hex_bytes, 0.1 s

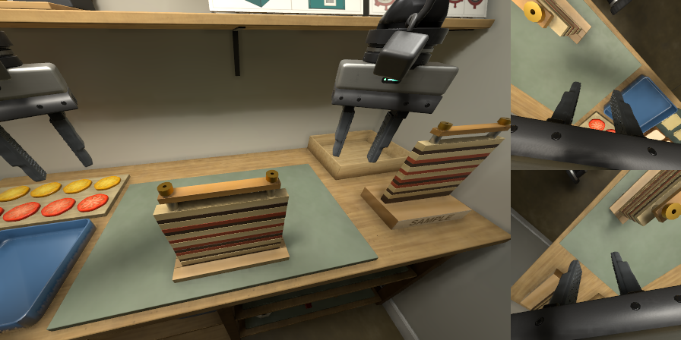R 162 143 237, 0 100 0, -94 0 33, 42. L -284 145 202, 0 100 0, -75 0 -66, 42. Base. Head 0 38. Camera 502, 0 61 79, 100 0 0

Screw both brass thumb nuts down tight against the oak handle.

done
